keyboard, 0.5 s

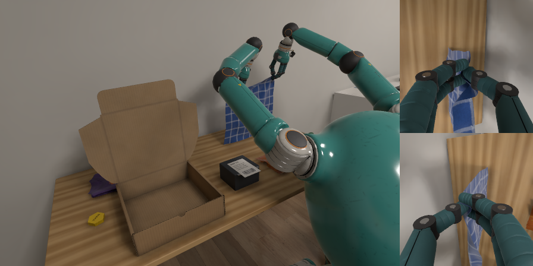R 379 233 1237, -18 93 33, 44 38 -82, 0, tips 0 -4 144, 12 -2 145, -12 3 147. L 137 268 1109, -40 89 20, -39 -37 84, 0, tips 0 4 145, 12 -5 148, -12 -6 145. Base. Camera 1362, -3 39 92, 100 9 0

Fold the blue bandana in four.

R> d13 f30 s21 k4 l3 L> d12 f30 s23 k4 l3
